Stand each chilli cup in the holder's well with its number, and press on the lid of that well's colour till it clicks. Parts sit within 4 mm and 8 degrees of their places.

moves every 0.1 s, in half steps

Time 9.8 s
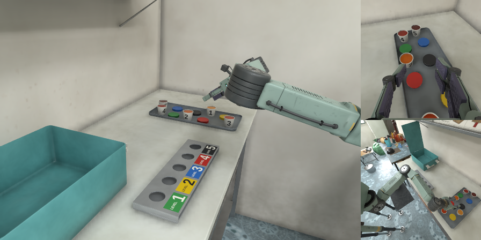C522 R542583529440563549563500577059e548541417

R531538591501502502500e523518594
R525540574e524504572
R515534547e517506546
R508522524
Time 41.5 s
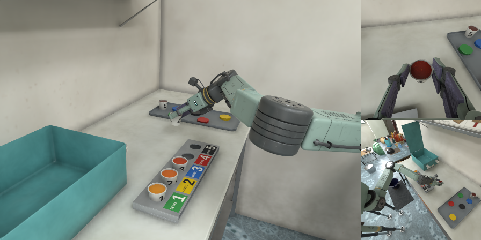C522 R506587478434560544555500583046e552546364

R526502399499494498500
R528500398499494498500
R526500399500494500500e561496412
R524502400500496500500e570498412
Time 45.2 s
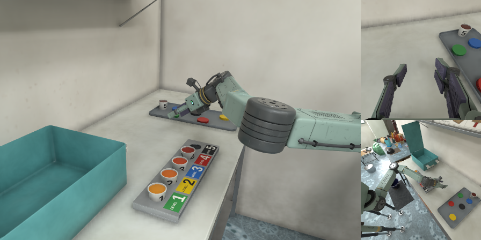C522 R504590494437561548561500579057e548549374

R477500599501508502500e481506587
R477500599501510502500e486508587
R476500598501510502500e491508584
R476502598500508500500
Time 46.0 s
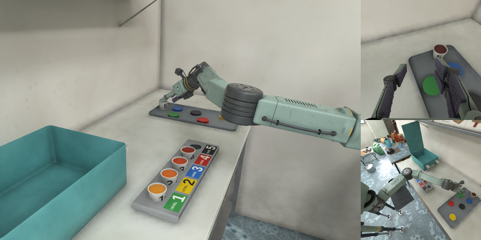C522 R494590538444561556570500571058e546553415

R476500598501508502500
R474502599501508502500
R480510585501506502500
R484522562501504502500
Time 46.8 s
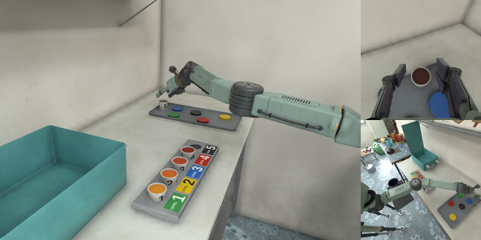C522 R488593564448561560575500566060e557559445

hold
hold
R500522500
R500540500
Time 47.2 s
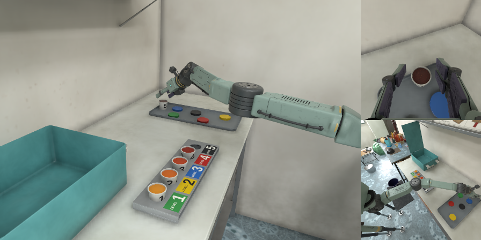C522 R488593564447560560575500566060e557559444

R500542500
R500528500
R502514499
hold
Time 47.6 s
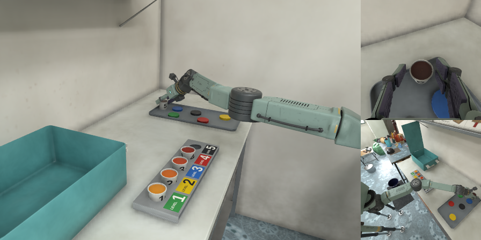C522 R489601564447560560575500566060e557563444

R500500500
R500500500500500500485
R500500500
hold
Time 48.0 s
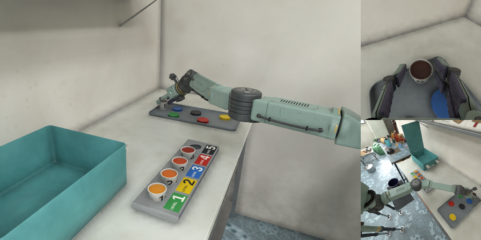C522 R489601564447560560575500566056e557563444

hold
hold
hold
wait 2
R500470500
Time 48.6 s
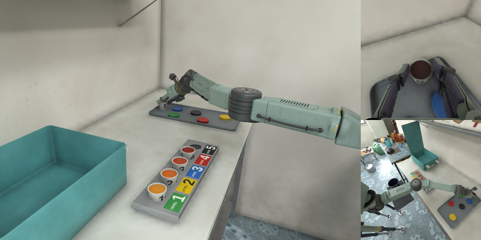C522 R489602564447560560575500566047e557563444

R502440496
R509428473500498500500
R515436445
R522464422500496500500
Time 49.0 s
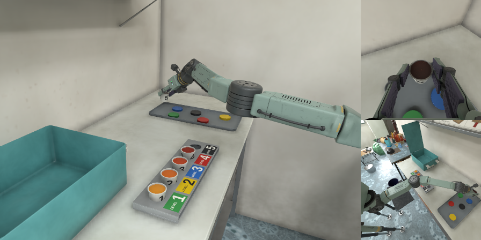C522 R491588558447560560575500567047e553555436

R529488406500494500500
R532502397e468478385
R532502397499496498500
R532502400499494498500
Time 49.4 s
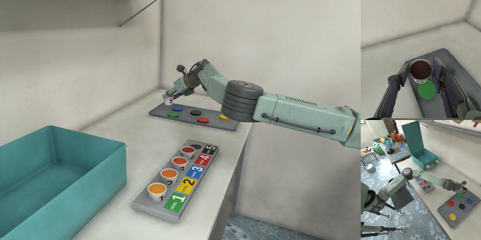C522 R497586537444559558572500569047e546550412

R533502399499494498500
R533500399499496498500
R532500400499496498500
R530504401499494498500e510490406
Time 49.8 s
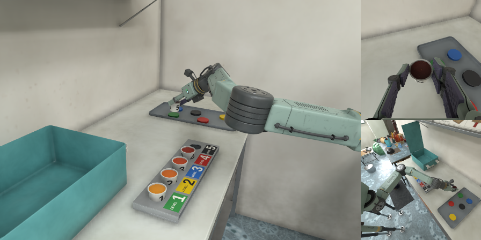C522 R505586515442560556569500572047e545549390

R532502400499494498500e516484409
R533500399500494500500
R532500400500494500500
R531504398
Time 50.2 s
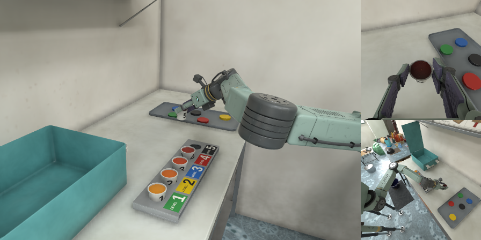C522 R512587492440559553566500575047e550547370

R530502401499496498500e539492412
R533500399499494498500
R535500398499494498500
R532506400500494500500
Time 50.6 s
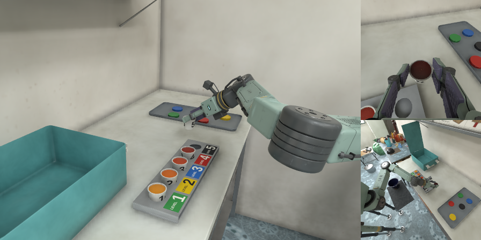C522 R518587473438560551564500577047e560547349

R529512406500494500500e563504416
R521528432
R513542464
R505532485
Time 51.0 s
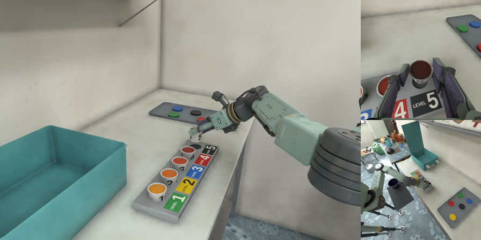C522 R524592456437560549561500579047e570550336

hold
hold
hold
R498518501
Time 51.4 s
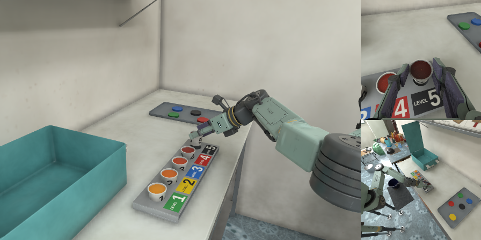C522 R524594455437560549561500579047e570551335

R498534501
R500534500
R502526499
R502514499
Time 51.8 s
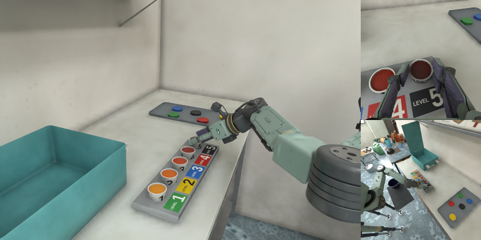C522 R524600455437560549561500579047e569557335

Re499494503
hold
hold
R500502500499500498510
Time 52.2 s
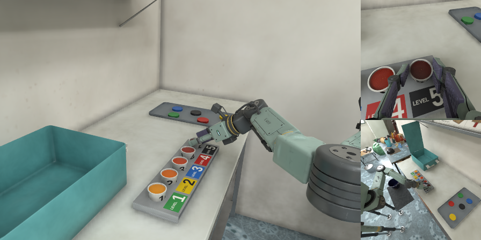C522 R524601455437560549561500579047e569556335

hold
hold
hold
R498494501
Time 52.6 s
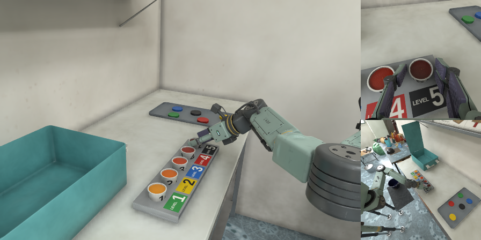C522 R524601455437560549561500579057e569556335

R499468503
R503444508
R518444536494500494500
R531456568487502487500e449428581
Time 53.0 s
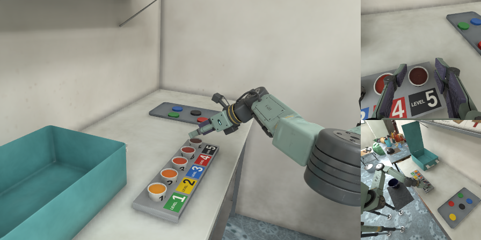C522 R525591459438562548561500579057e567548339

R539478589485502483500e439432607
R543494596484502482503
R543502596484504482500
R544502597486504481500
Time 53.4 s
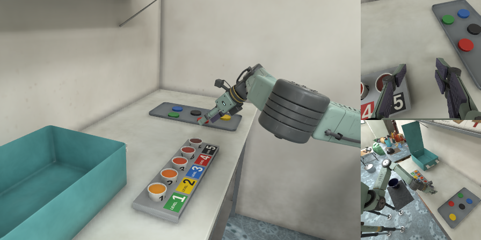C522 R534589479448575541563501578060e554537364

R544502597486504481500
R544500597484504482500
R544500597484502482500
R546500599484502482500
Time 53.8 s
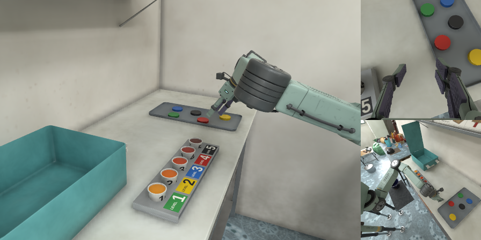C522 R544589501461587532565501576060e549533393

R543502596486504481500
R543502596486504481500
R543504596487502482500
R544508597487502482503
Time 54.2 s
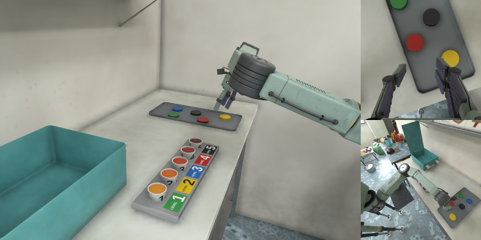C522 R554590522475594521567501575060e551535420

R543524591484504482500
R538538583484504482500
R524552558491502489500
R511552529
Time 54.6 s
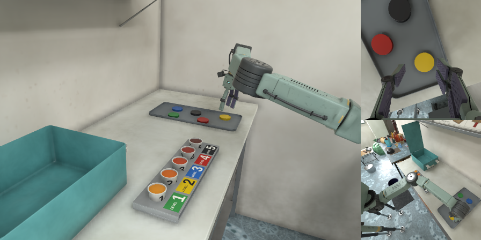C522 R562597539487599511568501573063e559541443

R502534511
hold
hold
hold
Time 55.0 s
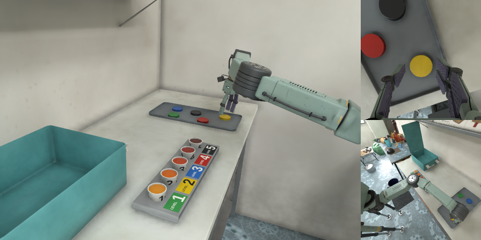C522 R562602540487598511568500573063e559543444

R502514499
R502530499
R500530500
R500520500
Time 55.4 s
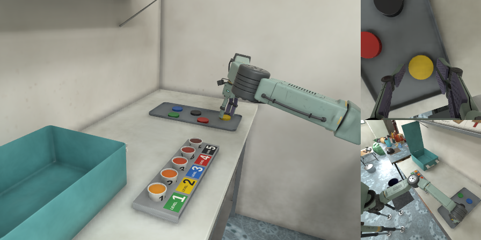C522 R563606540487598512568500573063e558545444

hold
hold
R499500498502500499488
hold
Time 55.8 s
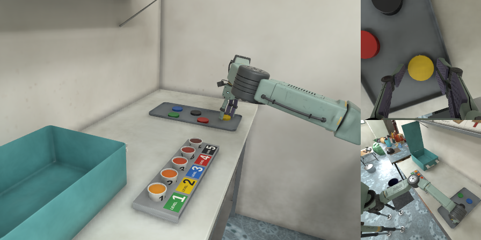C522 R563607540487598512568500573062e558546443

hold
hold
hold
hold
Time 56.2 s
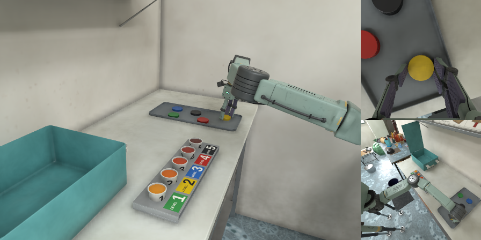C522 R563607540487598512568500573052e558546443

R500472500
R499442498
R491424482
R482432460498496501500
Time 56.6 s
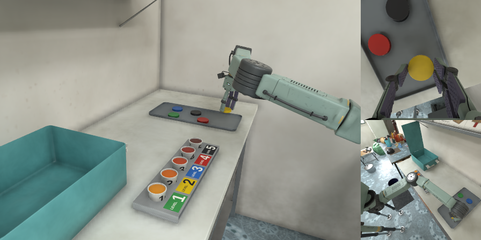C522 R562597539487598513568500573052e558541441

R467456433499494498500
R460488414499492498500
R457500404500490500500
R457502404500490500500
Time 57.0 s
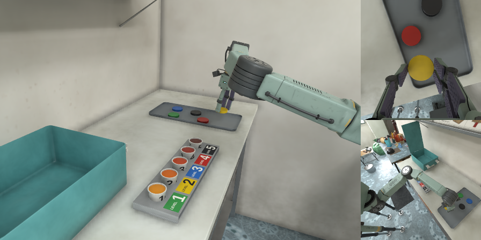C522 R553592519486598512563499578052e552537424

R457500404499492498500
R456502403497492499500
R456502403497490499500
R456500403499490498500
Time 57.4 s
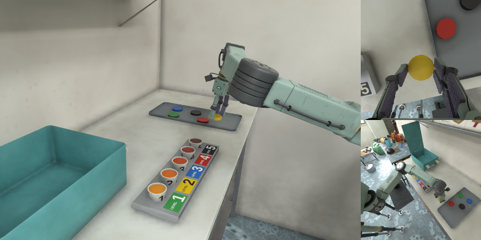C522 R544592500486598511558500581052e548536403

R457500404499492498500e498508409
R457502404498490501500
R458502406498490501500
R457500404499492498500
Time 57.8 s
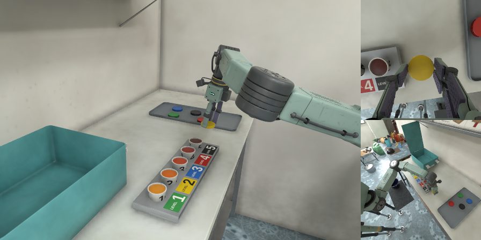C522 R534592476485598510552500585052e549536383

R457500404499492498500
R458500406498490501500
R458500406498490501500
R458500406499492498500
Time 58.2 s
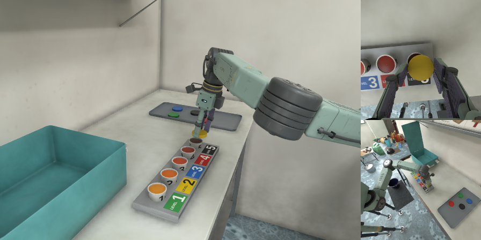C522 R524592455484598509546500589052e554538364

R457502404499492498500
R458502406500490500500
R457500404498490501500
R457500404498492501500e533514444
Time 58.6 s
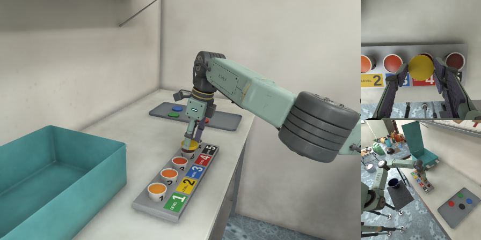C522 R516592437484598508541499591052e561540350

R457500404500492500500e532516449
R457500404500490500500e532512454
R458500406498490501500
R459502408498492501500
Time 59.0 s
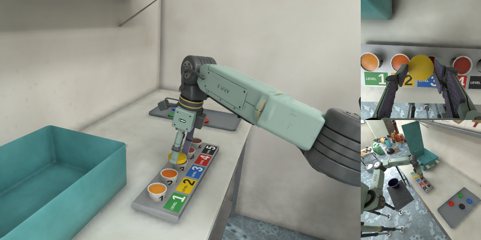C522 R505592413484598506534500594052e569543339

R467514429500494500500
R479524454500494500500
R489518479
hold
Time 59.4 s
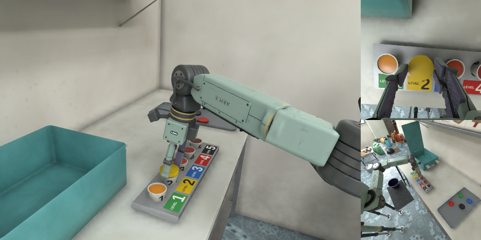C522 R501595404484598506531499595052e572545334

hold
hold
R500500500
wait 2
R501502502
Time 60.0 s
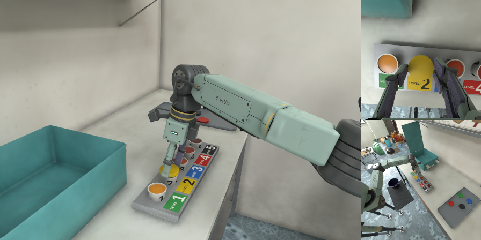C522 R501595404483598506531500595052e572545334

R501506502
R500510500
R500512500
R500512500
